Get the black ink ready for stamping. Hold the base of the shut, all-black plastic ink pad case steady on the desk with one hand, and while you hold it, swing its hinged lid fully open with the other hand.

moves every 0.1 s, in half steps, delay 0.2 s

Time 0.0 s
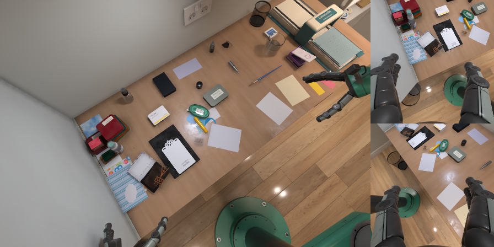C573 R607645317436576491498510599126t500425646i512574647m488574647e678561274 L468643221494583555599496517126t500575645i512426647m488426647e509552143

hold
R485506505500502500500t500506500i500494500m500494500 L500506512
R463512511502508500500t500512500i500489500m500489500 L499512533502498502500
R441520518504512501500t500511500i500489500m500489500 L500520551504498503500
R426524523506514501500t500509499i500490499m500490499 L501524564505498505500
R412526529506516501500t500507500i500489500m500489500 L501528574507496506500
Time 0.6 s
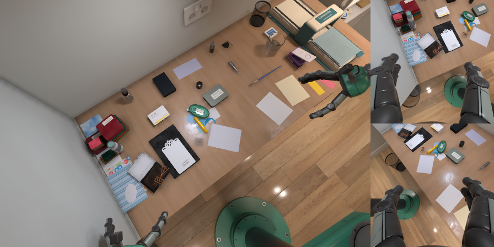C573 R603646318436576493500509600119t500431646i512568647m488568647e675562275 L468645224493583556598497517126t500575645i512426647m488426647e508553146

R406528532508520502500t500506500i500490500m500490500 L499530584507496506500
R401530533507522504500t500506500i500495500m500495500 L500532588507496506500
R401528533509522504500t500506500i500496500m500496500 L498532589507496507500
R401526535509520504500t500500501i500496500m500496500 L500532590507496507500
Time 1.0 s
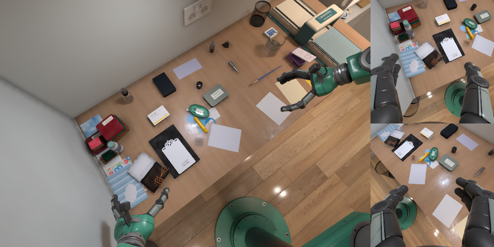C573 R583653325435576504513506599094t500442646i512553647m488553647e662564279 L468651242489580559598499519126t500575645i512426647m488426647e504556157

R401528535510520502500t500512501i500486500m500486500 L500532590509494508500
R399530534510522502500t500501500i500499500m500499500 L500532590509494508500
R399530532510522502500t500508499i500496500m500496500 L500534590509496508500
R399528532509522504500t500497499i500506500m500506500 L500532590509496508500
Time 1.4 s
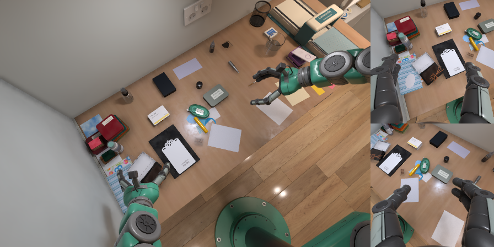C573 R563659332436575516526501597078t500450647i512545647m488545647e645569283 L467658260484577561597503522126t500575645i512426647m488426647e501562174

R401530533509522504500 L502534590509496506500
R401530533509522504500 L500534590509494506500
R399528532510520502500 L498532589509494508500
R399530534510520502500 L500532590509496508500
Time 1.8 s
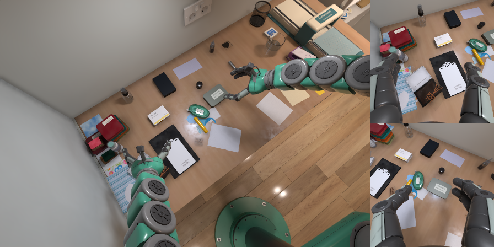C573 R542665340438573529540497592083t500449646i512549647m488549647e624575284 L467666279480574564597505524126t500575645i512426647m488426647e499569190

R401530535509522504500 L500534590509496508500
R406528530507520504500 L501530584507496507500
R412522531509518504500 L498530577507496506500
R421520529509518504500 L498524571507496506500
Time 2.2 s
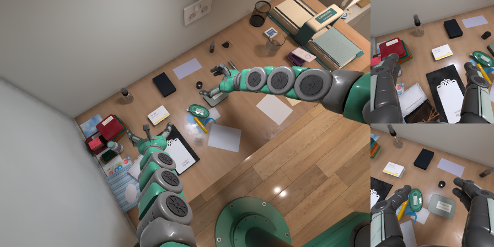C573 R524671346442571539551494586084t500448646i512550647m488550647e600583283 L467671296475570567596508527126t500575645i512426647m488426647e499577208

R432518525507516504500e428546483 L498522559507496506500
R441514520505512503500 L500522549505496505500
R445516517505510503500 L499520545505496505500
R445516517505510503500 L499518547
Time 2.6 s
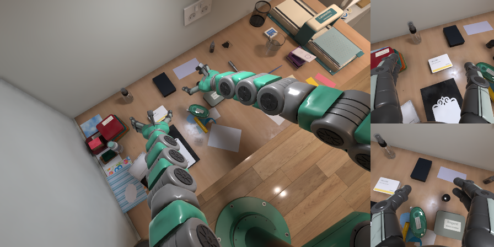C573 R506676352447569550561491578084t500448646i512550647m488550647e580592279 L467678312471567569595511530126t500575645i512426647m488426647e501585221

R437522518505510503500 L498526551505498503500
R435530517504510503500 L497532553505498503500
R432530521505512505500e454570515 L497534553505496505500
R432542525507516506500e440578512 L495540554505496505500
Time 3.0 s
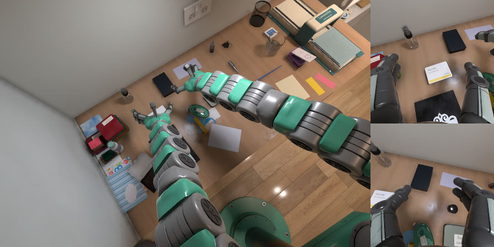C573 R494681356451567556567488573084t500448646i512550647m488550647e572605279 L467683322469565570594512532126t500575645i512426647m488426647e503592230

R432552525507516504500e434590505 L496550550505498505500
R452560523508514502500e450590504 L493548542505498505500
R470556518508510502500 L493542533
R481546512505508503500 L497538524504498503500
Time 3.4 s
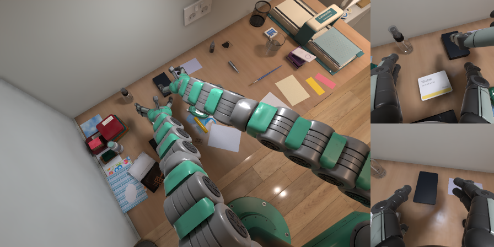C573 R481690361456565562574488566084t500448646i512550647m488550647e561621282 L466691333466562571593513533126t500575645i512426647m488426647e505603240

R486536509504506503500 L494526517
hold
R496504501 L500506502
hold
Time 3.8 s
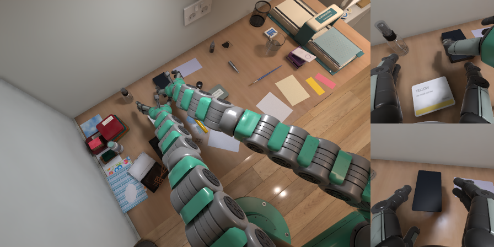C573 R477699364458563566578487562084t500448646i512550647m488550647e556636283 L465699338465560572593514534126t500575645i512426647m488426647e507614244

R500500500
R498504502 L496504501500498502500
R491514504502498500500 L491518504500496502500
R484526507502496500500 L486532507500494500500
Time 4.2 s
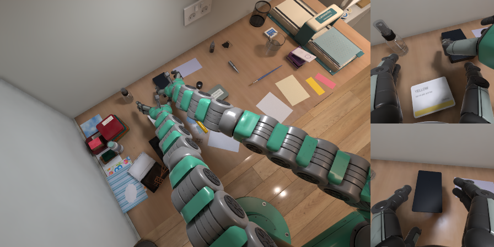C573 R477699364458562566578487561084t500448646i512550647m488550647e556637283 L465699338464560572593514534126t500575645i512426647m488426647e507615244

R486534507500496500500 L486538509500494500500e507532526
R489536504500496500500 L484534509500494500500
R495530503 L488530508
R500522502 L492522509
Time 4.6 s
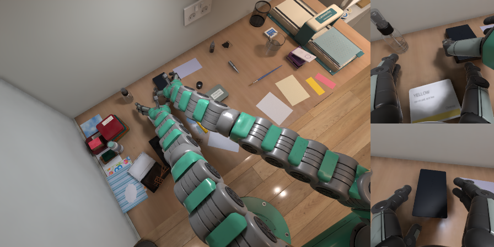C573 R474705365457562565576487563084t500448646i512550647m488550647e555644284 L462705339461560570591515538126t500575645i512426647m488426647e508619248

R502512500
hold
L500502502
L500502502498500502500
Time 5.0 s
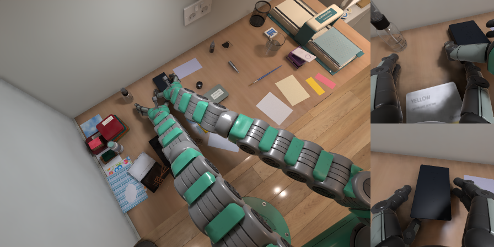C573 R474708365456562565576486564084t500448646i512550647m488550647e555649285 L461709341461560570591514539126t500575645i512426647m488426647e508623251

hold
hold
hold
Rt500506500i500497500m500497500 L502502502
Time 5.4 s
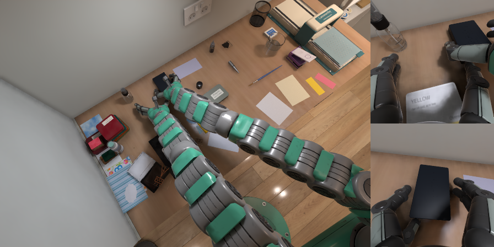C573 R474708365456562565576487564084t500448646i512550647m488550647e555649285 L461708341461561569591514539126t500576645i512426647m488426647e509623251

R500498500t500512500i500491500m500491500 L501502504
Ri500489500m500489500 Lt500499500
Rt500501500i500499500m500499500
Rt500506499i500496500m500496500
Rt500515498i500491499m500489499 Lt500499501
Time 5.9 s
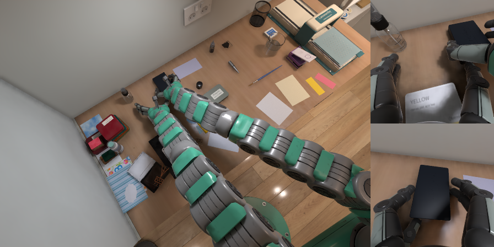C573 R474708365456562565576487564068t500458646i512543647m488543647e555649285 L461708341461561569591514539126t500575645i512426647m488426647e509623251

Rt500524495i500482497m500481497
Rt500520496
Ri500490498m500479497 L497502504
Rt500511499i500499501m500482499 L496502507
